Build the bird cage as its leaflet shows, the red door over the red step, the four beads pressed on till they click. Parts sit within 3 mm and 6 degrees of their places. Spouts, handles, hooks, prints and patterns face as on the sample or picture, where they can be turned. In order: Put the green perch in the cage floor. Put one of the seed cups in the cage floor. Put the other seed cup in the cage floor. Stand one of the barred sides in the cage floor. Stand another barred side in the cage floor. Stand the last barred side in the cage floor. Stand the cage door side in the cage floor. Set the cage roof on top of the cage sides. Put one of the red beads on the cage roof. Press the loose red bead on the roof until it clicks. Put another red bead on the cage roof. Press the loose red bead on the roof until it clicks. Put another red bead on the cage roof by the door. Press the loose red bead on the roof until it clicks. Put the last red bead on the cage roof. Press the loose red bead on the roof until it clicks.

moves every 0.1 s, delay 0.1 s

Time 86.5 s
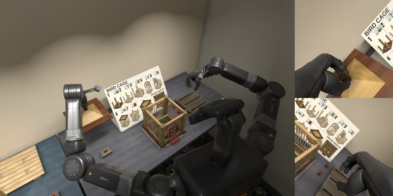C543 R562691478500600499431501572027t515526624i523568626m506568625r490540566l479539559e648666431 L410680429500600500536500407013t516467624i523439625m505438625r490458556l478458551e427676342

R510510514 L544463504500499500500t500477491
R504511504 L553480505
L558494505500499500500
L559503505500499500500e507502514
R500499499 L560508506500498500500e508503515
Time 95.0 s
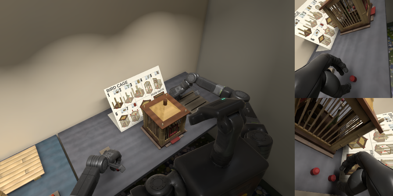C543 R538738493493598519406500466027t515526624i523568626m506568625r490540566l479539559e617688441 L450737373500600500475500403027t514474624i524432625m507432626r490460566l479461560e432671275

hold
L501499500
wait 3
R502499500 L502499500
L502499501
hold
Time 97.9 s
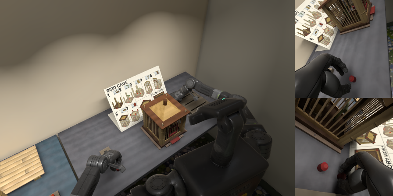C543 R538749494493598520406500466013t515532624i524559625m506561625r490540561l479539555e615694440 L451738374500600500474500403027t514474624i524432625m507432626r490460566l479461560e432672276

R501493499l500501498e502494502
R501485499r500501498e503490502
R500471498500501500500t502509498r500501498l500501498e506485503
R499459497500502500500e507481503
R497448495500503500500r499501498l500501499e508477503 L501499499
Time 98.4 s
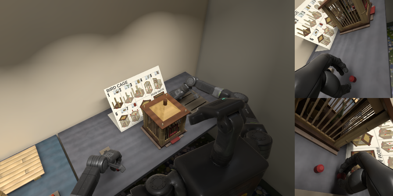C543 R538742494493598520406500466013t515532624i524558625m506561625r491540558l479540552e616691441 L451738374500600500474500403027t514474624i524432625m507432626r490460566l479461560e432672276

R496442493500504500500i499495498m500496498l500501499e507474503
R495440492500505500500e506473502
R495441491500506500500t501509497r500502499e505473501
R492441488500508501500e503472501
R489443485499510501500t501510497e502472500
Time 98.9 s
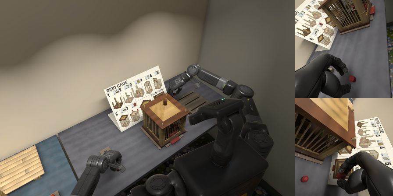C543 R536715490495598521403500474013t515532624i524558625m506561625r490542556l478541551e620679442 L451737374500600500474500403027t514474624i524432625m507432626r490460566l479461560e432672276

R485449479499514500500
R482456475500517500500i498494498
R479468471500519500500
R480481472500519501500
R481491474500517501500
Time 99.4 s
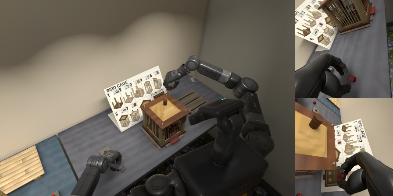C543 R528695479500598521400500499013t515532624i523558625m506561625r490543556l478541551e620667442 L451738374500600500474500403027t514474624i524432625m507432626r490460566l479461560e432672276

R485496479500514501500
R491502487500509500500
R496508493499505500500
R500507497
R501503499
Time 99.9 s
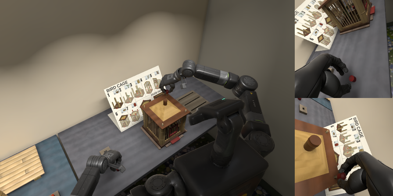C543 R522695472503598521401499517013t515532624i523558625m506561625r490543556l478541551e618664442 L450738373500600500474500403027t514474624i524432625m507432626r490460566l479461560e432672276

hold
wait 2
R501500500501501500500
R501502500
R501505500501501500500
R502507500e501501500
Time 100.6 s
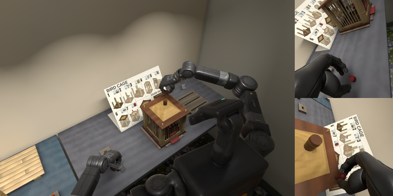C543 R522696472503598521402499517013t515532624i523558625m506561625r490543556l478541551e618664442 L450738374500600500474500403027t514474624i524432625m507432626r490460566l479461560e432672276

R502507500e501501500
R502505500e501501500
R502504500e501501500
hold
hold
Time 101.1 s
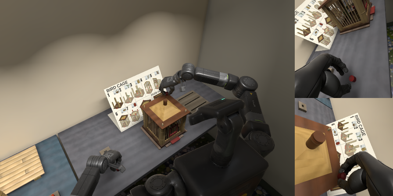C543 R522699472503598521402499518013t514532624i523559625m506561625r490543556l478541551e619665442 L450738374500600500474500403027t514474624i524432625m507432626r490460566l479461560e432672276

hold
R502500499t501505499i500497499m500498499
Rt500499500i500499500m500499500
Ri500501500m500501500
R501498500t500498500i500502500m500502500
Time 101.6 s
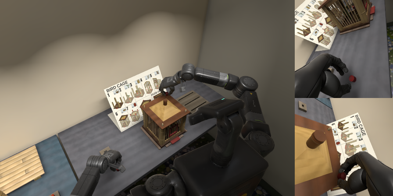C543 R522700472503598521402499518014t514531624i524559625m506562625r490543556l478541551e619665442 L450738374500600500474500403027t514474624i524432625m507432626r490460566l479461560e432672276

R500493501t500498500i500502500m500502500
R499488502499501500500t500497500i500503500m500503500
R500487502497501501500i500504500m500502500r500499501l500499501
R501490501494501501500t501504500i500497500m500497500r500497510l501498509
R502493501492500501500t501506500i500495500m500495500
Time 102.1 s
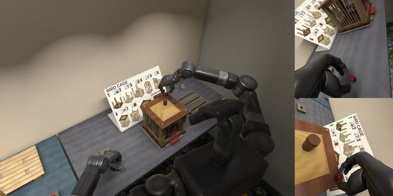C543 R522696473503598519402499519021t514528624i524563625m506565625r490542557l478541552e618664442 L450738374500600500474500403027t514474624i524432625m507432626r490460566l479461560e432672276

R501496501492500501500i500495500m500495500
R501498502492500502500t500505500i500495500m500495500l500500502
R501499501492500502500t500504500i500495500m500495500
R502500501492500502500t500504500i500495500m500495500
R502501501493500501500t500504500i500494500m500495500
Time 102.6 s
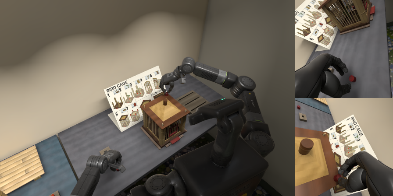C543 R522695473501600505402500519005t515536624i524555626m506557625r490540566l479539560e616664442 L450738374500600500474500403027t514474624i524432625m507432626r490460566l479461560e432672276

R502504501495500501500t500504500m500495500
R501507500t500504500m500495500
R502511500t500502500i499498499m500499499
R503514499t500504498i499497498m500498498r500501499l500500499
R503516499t501506497i499496498m500497498r500500497l500500497
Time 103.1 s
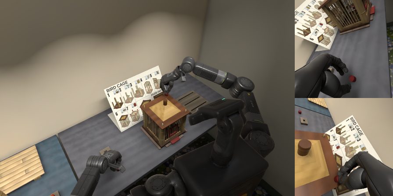C543 R521696473499600500402499519000t515540625i524550625m506553625r490540566l479539560e615666442 L450737373500600500474500403027t514474624i524432625m507432626r490460566l479461560e432672276

R502518500
Rr500500497
Rr500500497l501501498
R502513500
R502509500l501500498
R502504500t500502500i500502501m499500500r500501500l500499500
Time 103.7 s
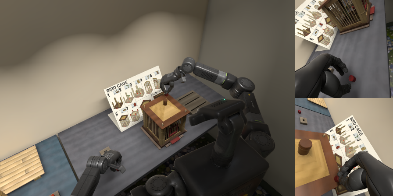C543 R521696473498600501402498519000t515540623i524549625m506554624r490540561l479540556e616667442 L451738373500600500474500403027t514474624i524432625m507432626r490460566l479461560e432672276

R502500499t500494501i501510502m500507501r500500502l500500502e499495500
R502498499t500488501i501515501m500511501l500500504
Rt501487501i500514500m500511501r500500502l500500504
R503500499t500490500r500500502l500500502
R503502499t500496500r500500502
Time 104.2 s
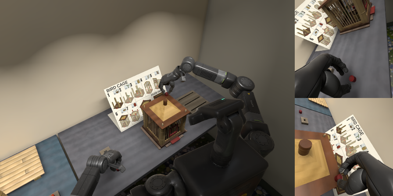C543 R521696473500600500402500519020t515529624i524563626m506565626r490540563l479539559e615665442 L450738374500600500474500403027t514474624i524432625m507432626r490460566l479461560e432672276

R503506499t500499500r500500502
R501509499r500500502
R501509499t500501500
R501507500
hold
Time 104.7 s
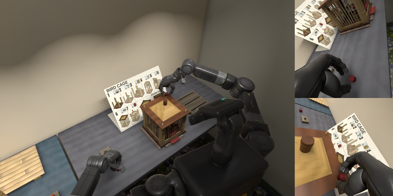C543 R522699472500600500402500519024t515527624i524565626m506566626r490540566l479540559e616667442 L450738374500600500474500403027t514474624i524432625m507432626r490460566l479461560e432672276

Rt500503500i500496500m500496500
R501500499t500505500i500494500m500494500
R501501499i500494500
Rt500504500i500494499m500494499
R502500500t500499500i500494500m500499499
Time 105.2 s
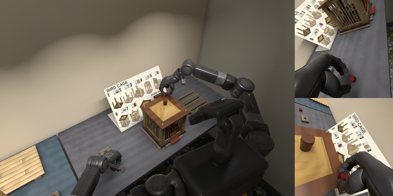C543 R522700472500600500402500519015t515531624i524560626m506562626r490540566l479540559e616668442 L450738374500600500474500403027t514474624i524432625m507432626r490460566l479461560e432672276

R502498500i500494500
R502497500t500504499i499499500m500497499
R502496500t501509498i498497498m500494498r500501498l500500498
Rt501512497i498496497m500493497r500500497
Rt501510497i499495497m500493497l501500497
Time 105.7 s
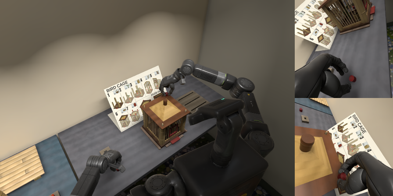C543 R522700473500600500402500519013t515532624i524558626m506561626r490541565l479540558e616668442 L450738374500600500474500403027t514474624i524432625m507432626r490460566l479461560e432672276

Rt500509497r500500497
Rr500500497l501501498
Rt500504499i499497500m500497499r500500499l500500499 L502501500
Rt500500501i500500501m499500500r500500502l499500501 L503506502
Rt500499500i500501500m500501500r500500502 L503514503
Rt500499500i500502500m500502500 L503522503
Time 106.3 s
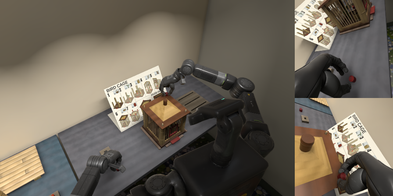C543 R522700473500600500402500519014t515532624i524559626m506562626r490540562l479540556e616667442 L451738374500600500474500403027t514474624i524432625m507432626r490460566l479461560e432672276

Rt500498499i500502499m500502499 L502525502t501496500i500505500m500506499
Rt500497500i500503500m500503500 L502521501
Rt500495500i500508500m500505500r500500501l501500501 L501513500i500505500m500506500
Rm500504500r500500502 Lt500497500i500505500m500505500
Ri499505500l500500502 Lt500497500i500505500m500504500
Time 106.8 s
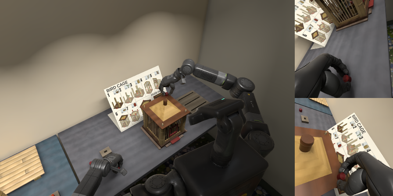C543 R522699473500600500402500519021t515528624i524563626m506566626r490540564l478540557e616667442 L451748375500600500474500403019t515471624i524437625m507437625r490460566l479461560e430674280

Lt500497500i500505500m500505500
Rr500500501 Lt500502500i500506500m499500500
Rl501499501 Lt500497499i500502499m500502499
Lt501492498i499502499m500503498r500499498l500500498
Lt501490498r500500497l501500497
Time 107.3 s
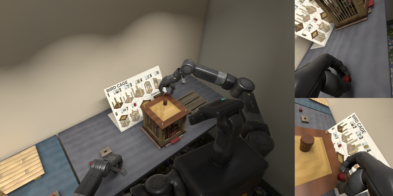C543 R522700473500600500402500519028t515526624i523568626m506568626r490540566l478540559e616667442 L451749375500600500474500403015t515472624i524442626m506440625r490460566l479461560e430674280

Lt501493498
Li499503499r500500497l501499497
Lr500500497
L501498500t500493499l500500498
R501494499 L501493501r500500497l500500498
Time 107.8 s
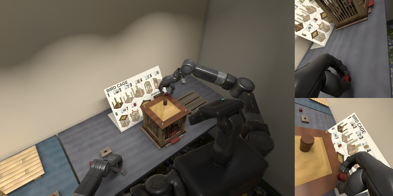C543 R522700473500600500402500519028t515526624i523568626m506568626r491540566l479539560e616667442 L451749375500600500474500403014t515469624i523441626m507440625r491460562l479460556e430674280

R503488500500501500500 L502486503l500500498
R509481501500503500500 L507475510500499500500r500499498l500499498
R517482504500506500500 L512467520500497500500
R529493507500510500500 L518463532500496500500m499504499r499499498l500499499
R537510509500513500500e533502493 L522465540500495501500t501493498l500499499
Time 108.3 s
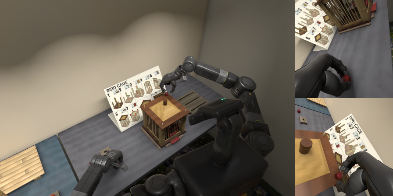C543 R524694473500600500403500522028t515526624i523568626m506568626r491540566l479539560e618665442 L453741379500600500476500403014t515469624i523441626m507440625r491459559l479460553e429674282

R539528510500513500500e538510491 L524466544500494501500i500504499r499499498e485506550
R534540508500511501500e534516491 L524466544500494500500m500504498l500499499
R527549506500509500500e527520492 L522465544500494500500r500499499
R521551504500508500500e521520493 L523466544500494500500
R517553503501507500500e516520494 L523466544501493500500
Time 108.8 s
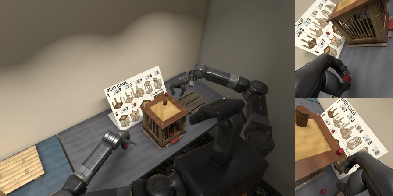C543 R540708477499600500409500540028t515526624i523568626m506568626r491540566l479539560e633670438 L463725399500600499485499401013t516469624i524441626m506441625r490458557l478458552e423677305

R517553503501506500500e514520494 L523466543501494500500
R515549502500504500500e510517495 L523465543501494500500
R512543502500504500500e507516496 L524465543500494500500
R507532501 L524466543500494500500
R503521500 L523467542500494500500
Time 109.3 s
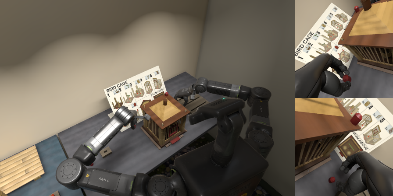C543 R547732479500600500413500549028t515526624i523568626m506568626r491540566l479539560e640679436 L474708421500600500495500400013t516469624i524441626m506441625r490458557l478458551e425673334

R501509499 L522466543501494500500
L522468542501494500500
L521476539501494501500
L518486533501495501500
L512499522t500492498r500499499
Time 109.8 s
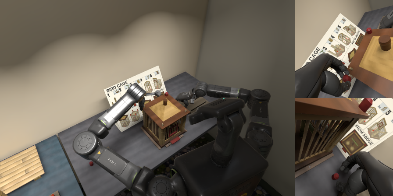C543 R548738479500600500413500550028t515526624i523568626m506568626r491540566l479539560e640681435 L485694441500600500505500400013t516469624i524441626m506441625r490458557l478458551e436665358

L506506511501498500500e507499509
hold
L499502499
hold
hold
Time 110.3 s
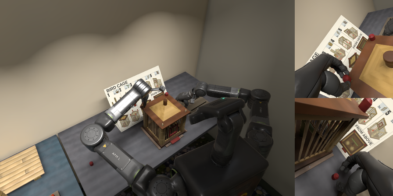C543 R548738479500600500413500550028t515526624i523568626m506568626r491540566l479539560e640681435 L488695448500600500509500400013t515469624i524441626m506441625r490457556l478458551e440663364

hold
Lt500491497i499504498
Li499505498
R499498498 L499499498
L499499497
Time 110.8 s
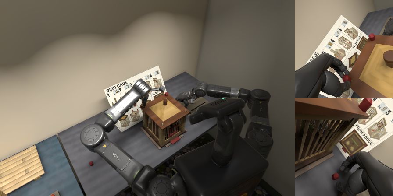C543 R548738479500600500413500550028t515526624i523568626m506568626r491540566l479539560e640681435 L488695448500600500509500400013t515469624i524441625m506441625r490457556l478458551e440664364

hold
R499499499
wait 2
L500500500
L500501501501500500500
L500504500
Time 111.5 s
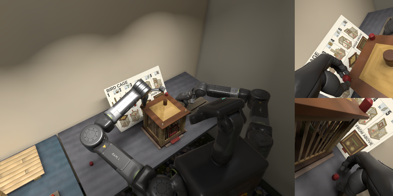C543 R548738479500600500413500550028t515526624i523568626m506568626r491540566l479539560e640681435 L487695448500600500509500400013t515469624i524441625m506441625r490457556l478458551e439664363

L499507499
L499508499501500500500
L499507499
hold
hold
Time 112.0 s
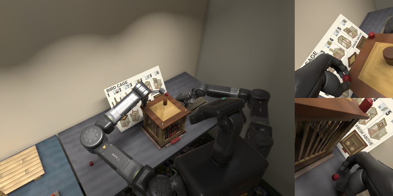C543 R548738479500600500413500550028t515526624i523568626m506568626r491540566l479539560e640681435 L487698448500600502509502400013t515469624i524441625m506441625r490457556l478458551e439666363

L500499499
hold
hold
L500500499t501496499i499502499m500502499
Lt500499500i500500501m500501500
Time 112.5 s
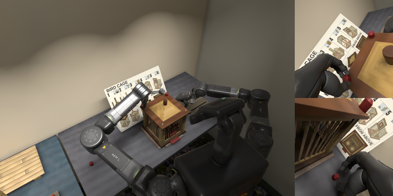C543 R548738479500600500413500550028t515526624i523568626m506568626r491540566l479539560e640681435 L487699448500600502509502400013t515469624i524441625m506441625r490457556l478458551e439666363

Lt500501500i500499500m500499500
L500497498t500501500i500498500m500498500
L500493498t500502500i500498500m500497500
L500489498500501500500t500503500i500497500m500497500
L500488498t500502500i500497500m500497500r500500501
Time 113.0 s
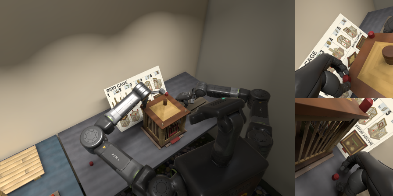C543 R548738479500600500413500550028t515526624i523568626m506568626r491540566l479539560e640681435 L488698448500600502509502400017t515471624i524439626m506438625r490457556l478458551e439666363

L500490498t500497500i500504500m500503500r500503510l501503508
L499493499499500500500t500494500i500506500m500505500
L499496499
Lt500496501i499507500m500505500
Lt500496500i500506500m500505500
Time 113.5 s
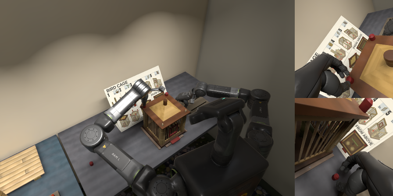C543 R548738479500600500413500550028t515526624i523568626m506568626r491540566l479539560e640681435 L487695448500600501508501400011t515468624i524443626m506441625r490460565l479461559e439664364

L500500499499500500500t500496500i500506500m500505500
L500501499t500494500i500504499m500505500
L500504499t500495500m500504500
L500507499t500495500m500503500
L500510498t500498499m500501500
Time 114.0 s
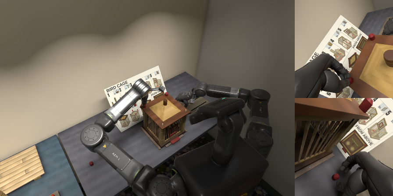C543 R548738479500600500413500550028t515526624i523568626m506568626r491540566l479539560e640681435 L487695448500600500508500400000t515462625i524450625m506448625r490460566l479461559e440664364

L500513498t501494498i499503499m500502499r500499499l500500499
L500515497t501490496i498505498m500504498r500500497l500500497
L500516497m500504499l501500497
Lt501493498i499504499m500502500r500500497
Lr500500497l501499498
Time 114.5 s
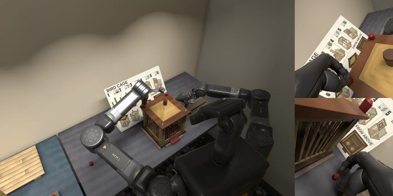C543 R548738479500600500413499550028t515526624i523568626m506568626r491540566l479539560e640681435 L488696448499600502508502400000t515459624i523451625m506451623r490460564l479461557e439665364

L499511498
L499507498m500501501r500500498
L499502498t501498499i500499500m500497501r500499500
L499498498t501507500i500495499m500489502r500500502l500500502
L499497498t500512501i501485501m500484502l500501504
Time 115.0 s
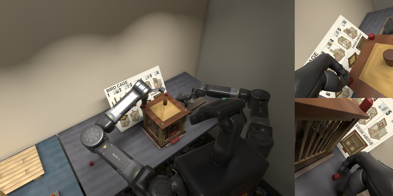C543 R548738479500600500413500550028t515526624i523568626m506568626r491540566l479539560e640681435 L488696448499600500508500400000t515459624i523451625m506451623r490460561l479460555e440665364

L500497498t500513501i502485501m500484502r500500502
L501499497i500488501m500491501r500500502
L501502497m500497500r500500502l500500502
L501506497r500500502l500500501
L500509498r500500502
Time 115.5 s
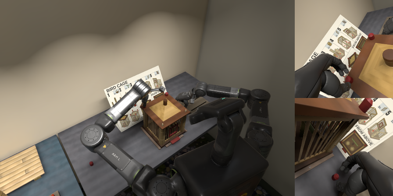C543 R548738479500600500413500550028t515526624i523568626m506568626r491540566l479539560e640681435 L488696448500600500508500400023t515472624i524435626m506434625r490460564l479461559e440665364

L500508499
L499506499
L500503499e500499500
Lt500497500i500504500m500503500
L500500499t500494500i500506500m500505500
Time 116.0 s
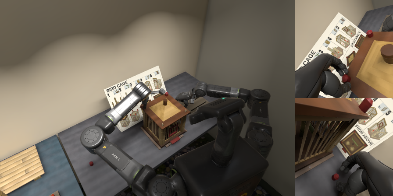C543 R548738479500600500413500550028t515526624i523568626m506568626r491540566l479539560e640681435 L488700448500600500508500400023t515472625i523435626m506434625r490460566l479461560e439667364

L499500499i500507500
Lt500495500i500507500m500505500
Lt500500499i500507500m500499500
L499498498t500496499i500503499m500502499
L499496498t501491497i499504498m500504498r500500498l500499498
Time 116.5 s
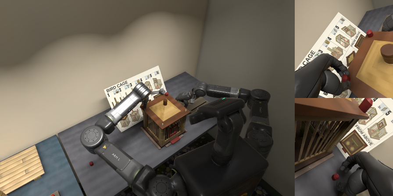C543 R548738479500600500413500550028t515526624i523568626m506568626r491540566l479539560e640681435 L488700448500600500508500400014t515468625i524442627m506437626r490460566l479461560e439666364

Lt501490497m500505498r500500497l501500497
Lt500492498
Li499505498r500500497l501500497
Lt500491498m500506498r500500497
Ll500500498
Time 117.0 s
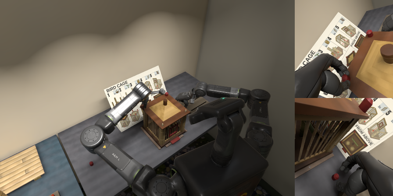C543 R548738479500600500413500550028t515526624i523568626m506568626r491540566l479539560e640681435 L488700448500600500508500400013t515467624i524442626m506437625r490460563l479461557e439666364

R499501499 Lt500495499i499502499m500503499r500500499
R497506500 Lt500500499i500499500m500499500r500500502l500500501
R496514501 Lt500501500r500500502
R496522501500501500500 Lt500502500i500498500m500498500
R497523501t500505500i500494500m500494500 Lt500502500i500498500m500498500
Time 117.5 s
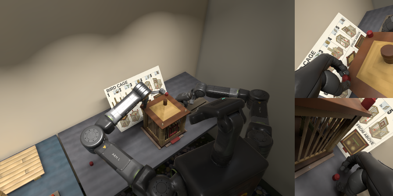C543 R547741480500600500413500550028t515526624i523568626m506568626r491540566l479539560e639683436 L488699448500600500508500400015t516468624i524440626m506436626r491460562l479461556e439666363

R498520500 Lt500503500i500497500m500497500
R500512500i500494500m500494500 Lt500506500i499491500m500495500r500500501l500500502
Rt500504500i500494500m500494500 Lt500504500i499493500m500498500r500500502
Rt500504500i500494500m500494500
Rt500499500i500494500m500494500 Lr500500502l500500502
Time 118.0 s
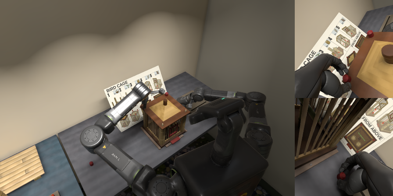C543 R547749480500600500414500550016t515530624i523561626m506562626r491540566l479539560e637686436 L488699448500600500508500400027t515474624i524433626m507431626r491460564l479461557e439666363

Rt500504499i500498499m500498499
Rt501509497i499497498m500498497r500500498l500501498 Li500501499r499499501
Rt501514496m500498497r500500497l500500497
Rt501512497i499496499m500496498
Ri499494498m500495498r500500497l501500497
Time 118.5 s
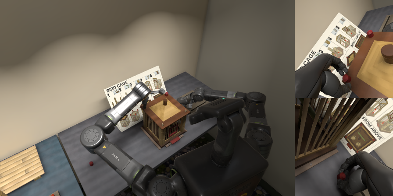C543 R547749480500600500414500551013t515531624i523559625m506560625r491540564l479539558e637686436 L488699448500600500508500400027t515474624i523432625m506432626r490460566l479461559e439666364

Rm500494498r500500497
Rl501501498
Rr499500497l500500498 L500498499
L500492498
R499498499r500501497l500500498 L498486497
